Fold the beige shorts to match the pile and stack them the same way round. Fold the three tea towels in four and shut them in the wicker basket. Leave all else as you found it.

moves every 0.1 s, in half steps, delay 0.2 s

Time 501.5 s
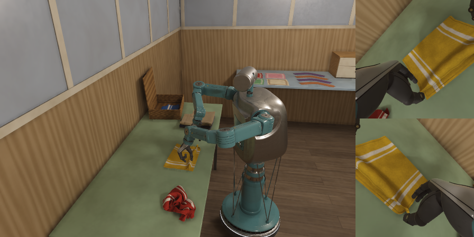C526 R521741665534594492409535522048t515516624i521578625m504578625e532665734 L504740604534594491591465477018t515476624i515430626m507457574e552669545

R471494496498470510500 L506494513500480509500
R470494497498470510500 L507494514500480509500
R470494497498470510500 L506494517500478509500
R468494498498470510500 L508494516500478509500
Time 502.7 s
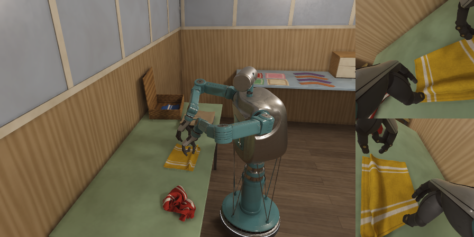C526 R501735663514599504410514459050t515514624i521579625m504579625e535664740 L508735614515599502596485522018t515476624i515430626m507457574e548666551

R472498489498470505500 L509498518499476507500e486494536
R473500486497470504500 L508500521498474505500
R476502483496468502500 L508502521498472505500
R475502481496468502500 L509502523498472505500
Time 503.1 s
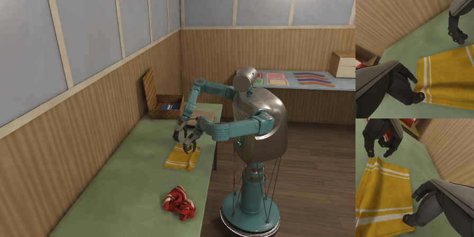C526 R495735661508600505419509442050t515514624i521579625m504579625e535663739 L509734618509600503593490535018t515476624i515430626m507457574e545665557

R477502480496470502500 L509502524500472504500
R478502477495470503500 L509504524499470503500
R478504477494468501500 L509504523497470504500
R477504480496468500500 L507504523498470505500
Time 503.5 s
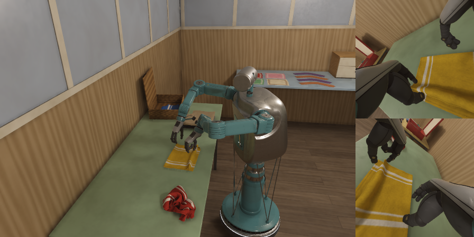C526 R489735657505600504436507423050t515514624i521579625m504579625e533665736 L511735623504600504583495556018t515476624i515430626m507457574e542667565

R479504479496468502500 L507504523500472504500
R478504477496468502500 L509504524499472503500
R478506477496468502500 L509504524497470504500e494508547
R477504480496468502500 L509504524498470505500e496506546
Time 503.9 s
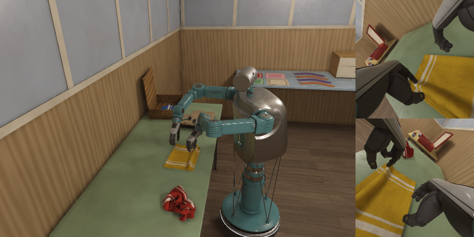C526 R485736652504600501456503410050t515514624i521579625m504579625e531671732 L512736628500600503568497573018t515476624i515430626m507457574e540670575

R479504479496470502500 L509504523500472504500e497500546
R482502482498474501500 L507504519499478503500e499494536
R488502488498482501500 L506502513499484503500e500492529
R493502495499490503500 Le501494515
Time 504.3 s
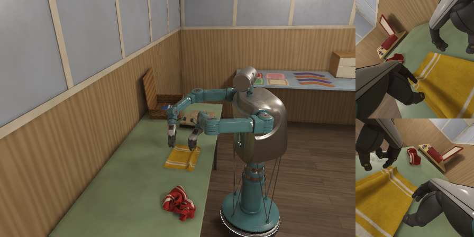C526 R480737647504600499477500403050t515514624i521579625m504579625e529678723 L514737633496600502551500586018t515476624i515430626m507457574e539672585

L501500502500496500500
R500500500500500500500
L498500501500500500500
R500500500
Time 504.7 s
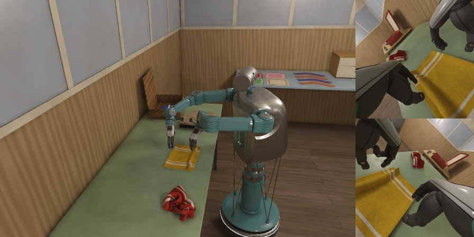C526 R478737646503600499486499401050t515514624i521579625m504579625e528680719 L515737635495600501544501590018t515476624i515430626m507457574e539671589

Lt500504501i500495501m499500505
Lt500514502i500484502m499498520
Lt500527501i501473500m498478542
Lt500530498i504474498m498445545
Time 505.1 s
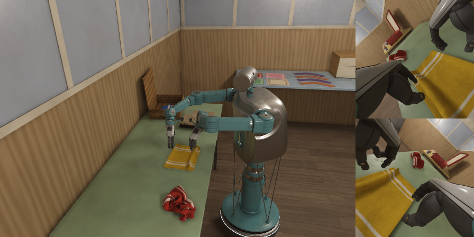C526 R478737646503600499486499401050t515514624i521579625m504579625e528680719 L514737635495600501544501590020t515478625i515428626m506457576e539671589

Lt500524496i503481497m498446531
Lt500513497i505488498m500460511
Lm500479501
hold
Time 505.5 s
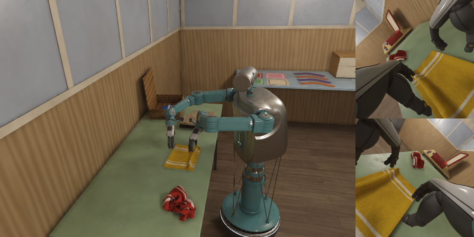C526 R478737646503600499486499401050t515514624i521579625m504579625e528680719 L514737635495600501544501590090t515508624i518399625m504408626e539671589

hold
Ri500501500 Li500502501m500499499
R500504500t500499500m500501500 L500504500t500494501i500510501m500506499
R500508500 L500508500t500489501i500514501m500512499
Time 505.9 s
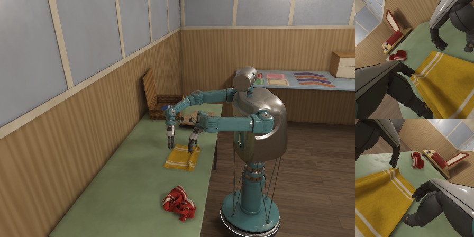C526 R478737646503600499486499401050t515514624i521579625m504579625e528680719 L514737635495600501544501590096t515512623i521394624m504394626e539671589

R499512498i500501500 L499512498t500487501i500512500m500512500
R499516498500502500500 L497514499t500487500i500510499m500513500
R501518497 L497514499t500488500i500512500m500513500
R502518499 L498514501499498498500t500488500i500506500m500512500e500520500
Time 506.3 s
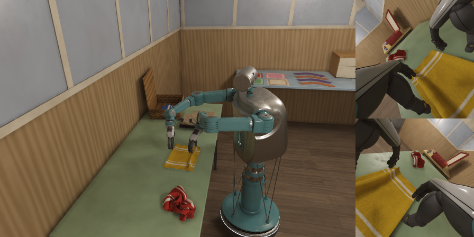C526 R478739646503600499486499401051t515514624i521580625m504580625e528681718 L514739634495600501544501590079t515501624i521409625m504405625e539671589

R500518500 L498516501t500494500i500506500m500505500e500526500
R500518500 L498516501t500495500i500503500m500504500e501524497
R499516498500502500500 L498516501t500497500i500504500m500501500
R500516500 L499516498t501485498i500510499m500506499
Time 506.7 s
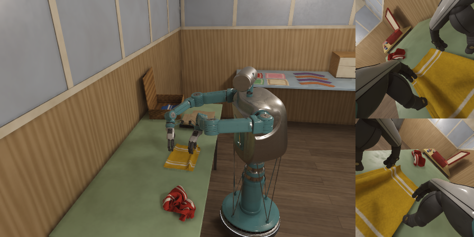C526 R478742645503600499485499401052t515514624i521580625m504580625e529683718 L514741634496600501543501590057t515489624i521417625m504417625e539675589

R500518500 L500516500t500499500i500502500m500501500
R500518500 L498516501502498499500i500498500e502520499
R502516499 L500516500m500499501e502522499
R500516500 L501518497
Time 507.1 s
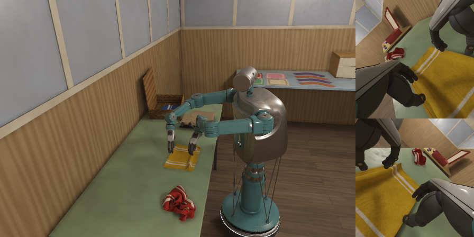C526 R478746645503600499484499401052t515514624i521580625m504580625e529685717 L514745635496600501543501590044t516481624i521424625m504421625e539678589

R500516500 L502518499
R500516500 L502518499e503520501
R500516500 L503518501e503520501
R500514500 L502518499e503516501
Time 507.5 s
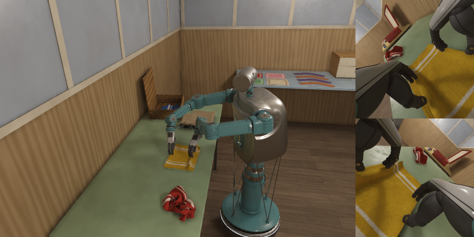C526 R478750645504600499484499401052t515514624i521580625m504580625e529687717 L514749634496600501542500591052t515486624i521420625m504420625e539682589

R500514500 L502518499
R500514500 L502516499
R499512498 L502514499
R500508500 L500510500e503516501
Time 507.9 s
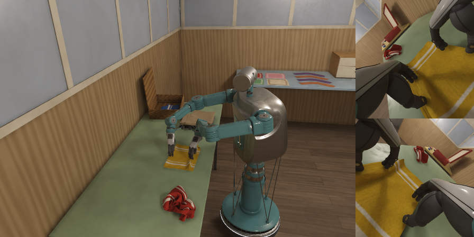C526 R478753645503600499484499401052t515514624i521580625m504580625e529689716 L514753634497600501542500591052t515486624i521420625m504420625e540686589

R500504500
L500502500
hold
hold
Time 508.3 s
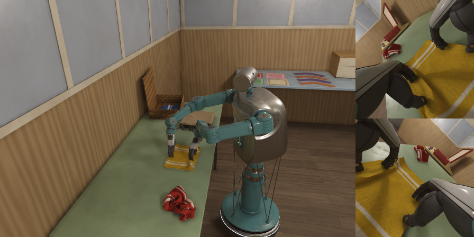C526 R478754645503600499484499401052t515514624i521580625m504580625e530690715 L514755634496600502542500591052t515486624i521420625m504420625e541688589

R500502500
R500506500 L500504500
R500508500 L500506500
R500508500 L500506500
R500508500 L500506500
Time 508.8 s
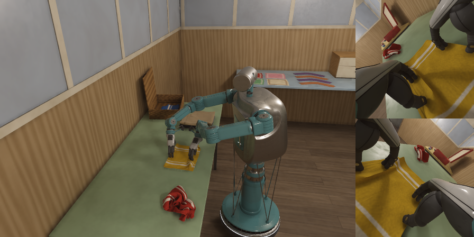C526 R478755645503600499484499401052t515514624i521580625m504580625e530690715 L514755634496600501542500591052t515486624i521420625m504420625e541688589

R500508500 L500508500
L500508500
R501510502 Lm500499500
hold
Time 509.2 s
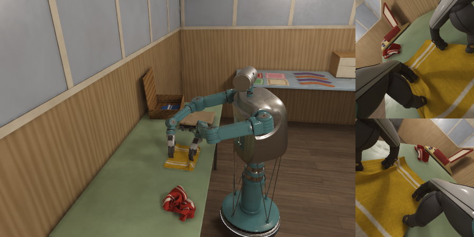C526 R478756645503600499484499401052t515513624i521580625m504580625e530691715 L514756634496600501542500591052t515486624i521420625m504420625e541689589

R501508502m500501501 Lt500501500
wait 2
Rt500505500i500495500m500496500 Lt500495500i500505500m500504500
Rm500495500 L500506500
hold
Rt500505500i500496500m500495500 Lt500496500i500504500m500504500
Ri500496500m500495500 Lt500496500i500504500m500504500
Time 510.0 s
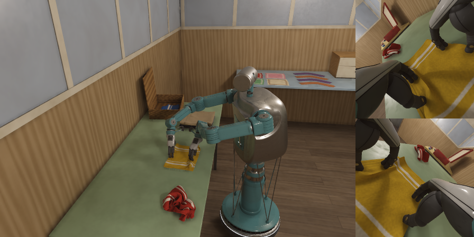C526 R478756645503600499484499401048t515514624i521577625m504578625e530691715 L514756634496600502542500591048t515485624i521423625m504422625e541689589

Rt500505500i500496500 Li500504500
Ri500496500m500496500 Lt500496500i500504500m500504501
Rt500505500i500496500m500496500 L499508498t500495500i500504500m500504501
R500510500t500505500i500496500m500496500 L499508498497500499500i500504500
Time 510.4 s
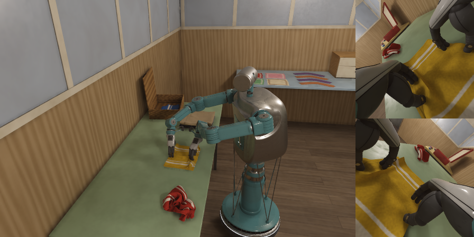C526 R478756645503600499484499401040t515517624i521572625m504572625e530691715 L514756634496600502542500591041t515483624i521427625m504426625e541689589

Rt500505500i500496500m500496500 Lt501495500i500504500m500504500
Rt500505500i500496500m500496500 Lt501495500i500504500m500505500
R501508502t500506500i500496501m500496501 L499506498i500504500
Rt500506500i500496501m500496501 Lt500495500i500504500m500504500
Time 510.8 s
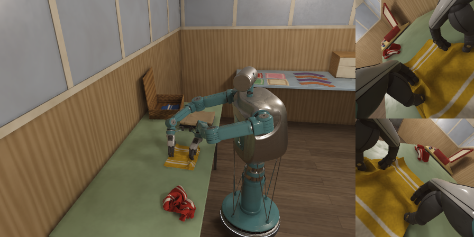C526 R478756645503600499484500401034t515519625i521568625m504568625e530691715 L514756634497600501542500591034t515480624i521432625m504430625e541689589

Rt500506500i500495500m500496500 L499508498t500495500i500504500m500504500
Rt500506500i500493500m500495500 Lt500495500i500504500m500504500
Rt500506500i500493500m500495500 Lt500494500i500504500m500504500
Rt500507500i500493500m500495500 Lt500494500i500505500m500504500
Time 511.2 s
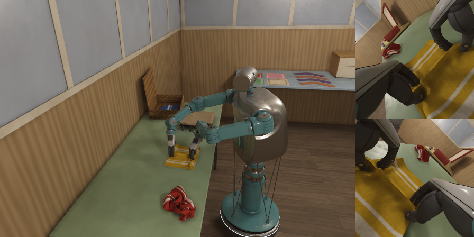C526 R479756645503600499484499401026t515523625i521564626m504564626e530691715 L514756634497600501542500591027t515477624i521436625m504434625e541689589

Rt500507500i500492499m500495500 L501506497t500494500i500505500m500504500
Rt500507500i500492499m500495500 Lt501494500i500505500m500504500
Ri500493499m500494500 L499508498t500494500i500505500m500504500
R500510500t500502499i500494499m500494500 Lt500493500i500505500m500505500
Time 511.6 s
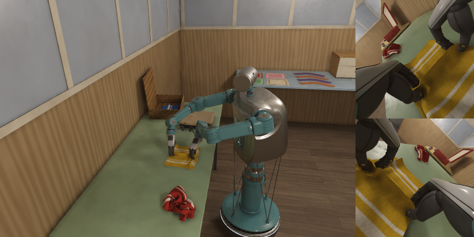C526 R479756645503600499484499401013t515529625i521556626m504558626e530691715 L515756635497600501542500591016t515472625i521442625m504440625e541689589

Ri500495499m500494500 Lt500493499i500506500m500505500
Rm500494499 L498508496t500498499i500506499m500505500
Rt501511497i499496498m500498498 Li500507498m500505500
Rt502526492i498488495m500494496 L499506498m500506499
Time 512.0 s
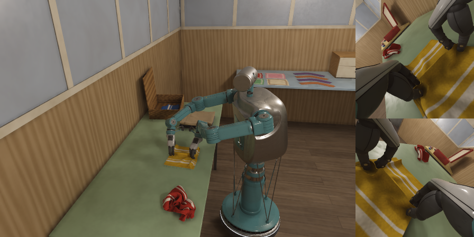C526 R479756645503600499484499401005t515530625i522549625m504552626e530691715 L515756635497600501542500591008t515468625i521447626m504444625e541689589

Rt504538483i497480489m501490493 Lm500506500
Rt505541480i496477487m501488493 Lm500506500
Ri495477487m501488493 L500508500t501490498i499504499m500502499
Lt503475492i498513494m501506496
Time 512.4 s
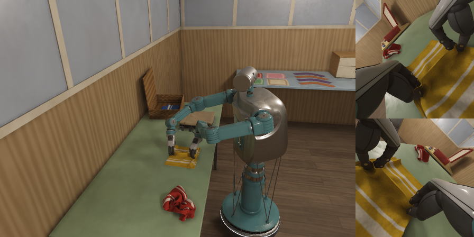C526 R478756645503600499484499401000t514534624i523547625m504550625e530691715 L514756634497600501542501591005t514470625i522451625m504449626e541689589

Lt505462483i497522488m501510493
R499510503t507538481i497476486m502488493 Lt505460480i496524486m501512492
Li496524487
R499510503502502499500 Lm500513493
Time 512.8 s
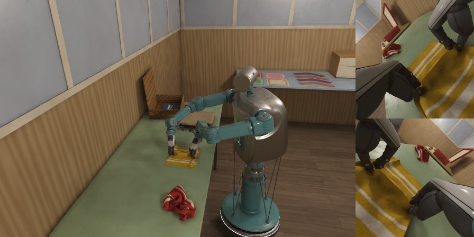C526 R479756645503600499484499401000t513535624i521547625m503549624e530691715 L514756634497600501542501591001t515467624i522452625m505450625e541689589

Rm502487494 Li496525486
Rm501487493 Lt505461481m501514493
L502508499i496525486
hold
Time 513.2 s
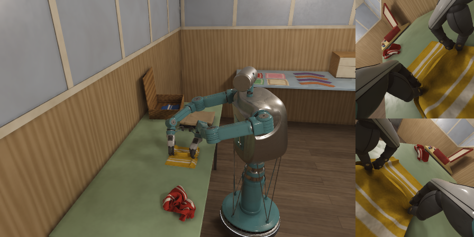C526 R478756645503600499483500401000t513535624i521547625m504550625e530691715 L514756634496600501542501591000t515466624i521452625m506450625e541689589

Lt505460480i496526485m501514492
hold
R502510504
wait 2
L502506499
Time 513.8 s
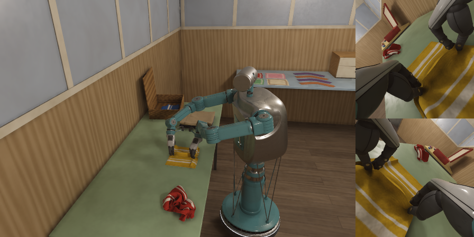C526 R478756645503600499483500401000t513535624i521547625m506550625e530690715 L514756634496600501542501591000t515466624i521452625m504451625e541689589

hold
L502508499
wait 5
R501504502 L502502499
R501498502 L502498499
R499490503 L500490500
R499482503 L500480500
R500478500t507538481 L500476500
R500478500 L500476500
